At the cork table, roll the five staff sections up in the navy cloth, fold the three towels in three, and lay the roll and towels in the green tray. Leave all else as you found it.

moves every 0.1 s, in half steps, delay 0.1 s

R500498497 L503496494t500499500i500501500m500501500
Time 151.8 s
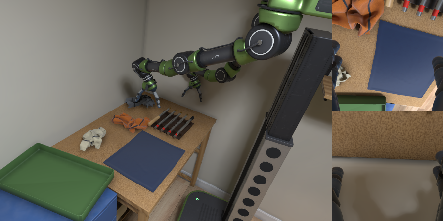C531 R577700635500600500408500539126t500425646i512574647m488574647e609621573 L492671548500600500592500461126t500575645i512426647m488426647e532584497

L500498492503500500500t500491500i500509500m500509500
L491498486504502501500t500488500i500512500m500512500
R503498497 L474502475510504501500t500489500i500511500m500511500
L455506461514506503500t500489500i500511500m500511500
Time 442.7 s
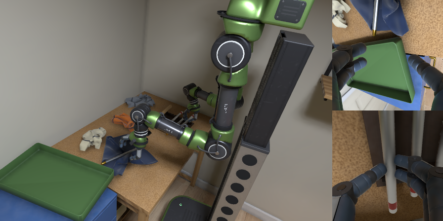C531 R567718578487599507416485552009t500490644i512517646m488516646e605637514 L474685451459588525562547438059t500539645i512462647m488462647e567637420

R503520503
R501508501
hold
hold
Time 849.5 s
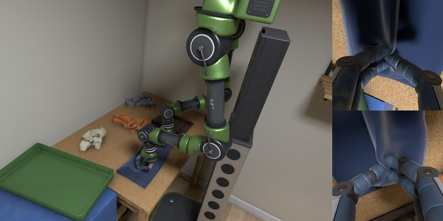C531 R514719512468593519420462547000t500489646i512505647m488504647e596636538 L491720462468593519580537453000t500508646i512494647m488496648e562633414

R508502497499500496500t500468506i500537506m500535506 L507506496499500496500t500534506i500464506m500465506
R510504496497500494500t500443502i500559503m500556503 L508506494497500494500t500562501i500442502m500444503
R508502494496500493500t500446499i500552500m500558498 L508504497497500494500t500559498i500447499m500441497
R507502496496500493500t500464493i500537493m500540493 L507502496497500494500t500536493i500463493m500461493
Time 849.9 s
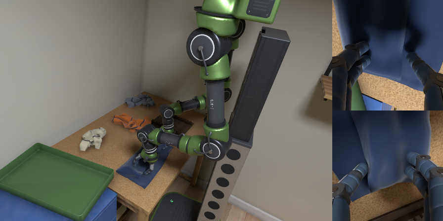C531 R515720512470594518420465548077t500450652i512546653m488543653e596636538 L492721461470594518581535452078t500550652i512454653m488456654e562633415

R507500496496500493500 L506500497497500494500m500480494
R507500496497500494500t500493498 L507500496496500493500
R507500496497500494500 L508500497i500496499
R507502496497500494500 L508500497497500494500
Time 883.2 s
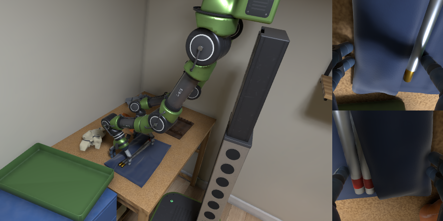C531 R491728527502600500414501551111t500435646i512563647m488564647e552633533 L462728480501600499586498449096t500557646i512444647m488444646e511632448

Rt500511500i500488500m500489500 L504498499t500489500i500512500m500512500
R499498501t500497500i500488500m500489500 Lt500503500i500512500m500512500
Ri500488500m500489500 L506498497t500498500i500503500m500503500
Ri500488500m500489500 Lt500493500i500504500m500504500
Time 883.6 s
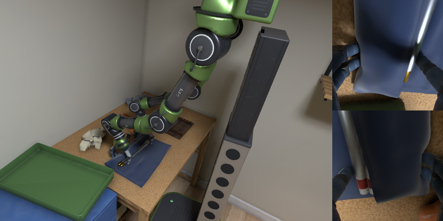C531 R490728527501600500414501551093t500440646i512550647m488552647e552633534 L462728480501600499586498449077t500551646i512457647m488457646e511632448

R500498500i500495500m500495500 L506500497501500501500t500487499i500504500m500505500
R500498500500500503500t500499500i500495500m500495500 L504498499503500503500t500489499i500506500m500507500
R500498500501500504500i500496500m500495500 L501498499504500504500t500490499i500507500m500508500
R501498501503500506500t500503501i500497500m500498500 L501496499503500506500i500508500m500509500
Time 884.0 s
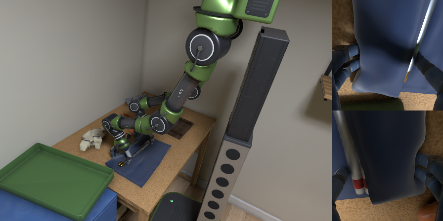C531 R490727527501600500414501551091t500436646i512544647m488545647e551633534 L463728480501600499586499449071t500545645i512457647m488457646e512633447

R500496500t500508501i500495500m500496500 L501496499503500506500t500490499
R499496501503500506500t500511501i500494499m500494499 L503496500503500506500i500508499
Rt500503499i500499500m500498500 L503496500504500507500
R499498501503500506500t500508499 L503496500504500507500m500509499
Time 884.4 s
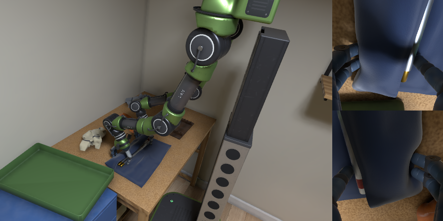C531 R490727527498600501414498551080t500443647i512539646m488541647e553634533 L463727480497600501586503449069t500544645i512459647m488458647e514634446

R500498500503500506500t500508499 L501496499504500507500i500508499
R500498500503500506500t500510499 L500496500504500507500
R499496501504500507500t500501500i500495500m500496500 Lt500490499
Rt500503500i500491499m500491499
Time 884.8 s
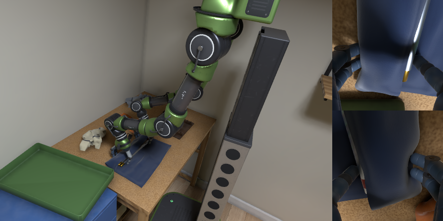C531 R489727527495600503414495551072t500451646i512540647m488540647e555634533 L462727480493600504586508449068t500544645i512459647m488459646e517634444

R500498500504500504500t500506500i500489499m500488499 Lm500509500
R500498500t500508500i500491499 Lt500490500
Rt500507500i500507500m500507500
Rt500508500i500509500m500509500
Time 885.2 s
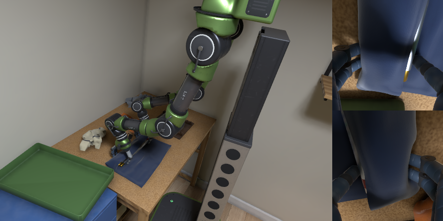C531 R489727528493600505414491551064t500452645i512534646m488533646e557635533 L462727480492600504586509449067t500544645i512459646m488459647e518635443

Rt500509500i500509500m500509500
Rt500507500m500506500
Ri500500501m500501500
Ri500498500m500498500
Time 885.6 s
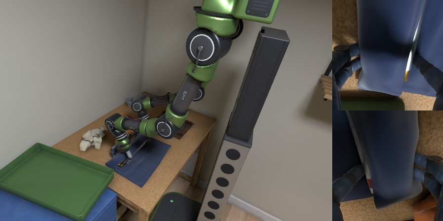C531 R489727528493600505414491551067t500459646i512543646m488544646e557635533 L462727480492600504586509450067t500543645i512459646m488459647e518635443

Rm500497500
Rm500497500 L503500497501502501500
Rt500502499i500498500m500497500
Rm500496500
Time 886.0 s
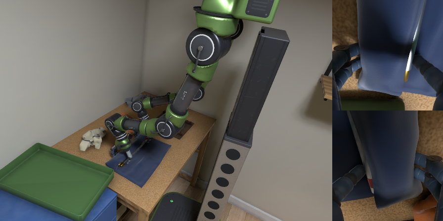C531 R489727528493600505414491551066t500460646i512542646m488543647e557635533 L462727480492600505586509450067t500543645i512459646m488459647e518635443

Rt500501499i500497500
hold
L503502500
Rt500502500m500497500
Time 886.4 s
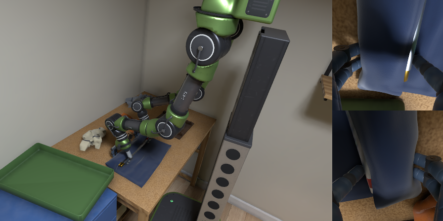C531 R489727528493600505414491551065t500458645i512541647m488541647e557635533 L462727480492600505586510449067t500543645i512459646m488459647e519635443

Rt500502501i500498500m500497500
hold
Rm500497500
hold
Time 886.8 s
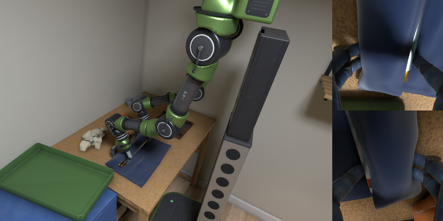C531 R489727528493600505414491551065t500458646i512541647m488541647e557635533 L462727480492600505586510449067t500543645i512459646m488459647e519635443

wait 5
Lm500509499
hold
hold
hold
hold
Rt500503499
hold
hold
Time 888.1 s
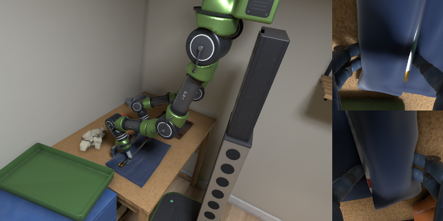C531 R489727528493600505414491551065t500458645i512540647m488541647e557635533 L462727480492600505586510449067t500543645i512459646m488459646e519635443

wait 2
Rt500503500
hold
Ri500499500
hold
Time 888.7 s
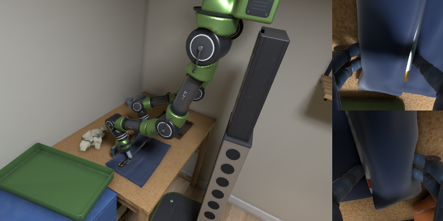C531 R489727528493600505414491551065t500458645i512540647m488541647e557635533 L462727480492600505586510449067t500543645i512459646m488459646e519635443

hold
hold
Rt500503501
hold
hold
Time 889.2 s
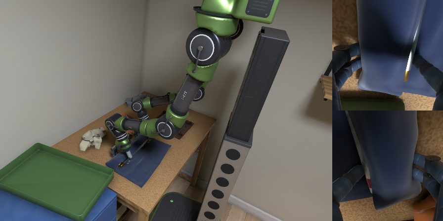C531 R489727528493600505414491551065t500458645i512541647m488541647e557635533 L462727480492600505586510449067t500543645i512459646m488459646e519635443

hold
hold
hold
R504496499501500504500t500495500i500506500m500505500 L501496499501500504500m500508500
R506492497504500510500t500494500i500508500m500506500 L503494497504500507500t500497500i500502500m500502500
